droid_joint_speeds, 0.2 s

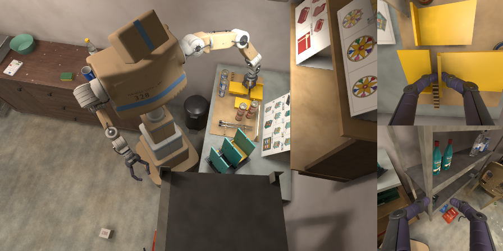R joints -34 0 2 112 -9 -18 85, 333 -250 990, 85 11 -52, 17 -98 6, 40, tips 0 -29 146, 0 28 147. L joints 22 80 -86 59 -24 17 129, 135 697 921, 4 4 -100, -67 -74 -6, 0, tips 0 8 145, 0 -9 145. Torso joints 742. Base. Camera 745 -182 2306, -38 22 -90, 53 85 -1

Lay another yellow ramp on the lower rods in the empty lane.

[0.00, 0.00, 0.00, 0.00, 0.00, 0.00, 0.00, 0.68, 0.000, 0.000, 0.000, 0.000, 0.000, 0.000, 0.26, 0.42, 0.19, 0.64, -0.36, -0.08, -0.03, 1.00, 0.000, 0.000, 0.000, 0.000, 0.000, 0.000, 0.000, 0.000, 0.000, 0.00]
